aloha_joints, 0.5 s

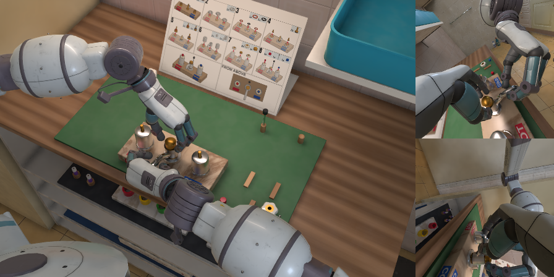R joints 122 22 -91 127 45 -32 -9, 525 285 108, 56 53 -64, -54 82 20, 22, tips 22 37 153, 30 79 154, 6 80 154. L joints 124 81 -80 119 112 -65 -31, 602 316 116, -1 0 -100, -40 92 0, 36, tips 22 -29 153, 34 -86 155, 9 -86 155. Torso joints 273. Base. Camera 237 -276 1043, 38 46 -80, 76 -65 -1
[2.164, 1.405, -1.389, 2.082, 1.950, -1.133, -0.535, 0.31, 0.022, -0.029, 0.153, 0.034, -0.086, 0.155, 0.009, -0.086, 0.155, 2.124, 0.384, -1.581, 2.211, 0.778, -0.560, -0.150, 0.18, 0.022, 0.037, 0.153, 0.030, 0.079, 0.154, 0.006, 0.080, 0.154, 0.273, 0.000, 0.000, 0.000]

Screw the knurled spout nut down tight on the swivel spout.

[2.190, 1.472, -1.411, 2.314, 1.353, -1.100, 0.537, 0.30, 0.021, -0.029, 0.153, 0.034, -0.086, 0.154, 0.009, -0.086, 0.155, 2.119, 0.384, -1.584, 2.210, 0.773, -0.559, -0.150, 0.18, 0.022, 0.037, 0.153, 0.030, 0.079, 0.154, 0.006, 0.079, 0.154, 0.275, 0.000, 0.000, 0.000]
